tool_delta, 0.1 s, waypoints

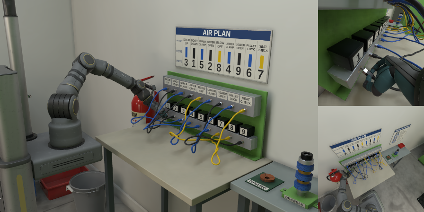R 25 523 1575, 34 82 45, 59 19 -79, 1, tips 17 29 89, 16 47 91, 5 38 52. Base. Camera 1426, 0 28 96, 100 0 0

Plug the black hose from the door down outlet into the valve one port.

R504499500500501500499t503524483i505478483m500499501 B500501500
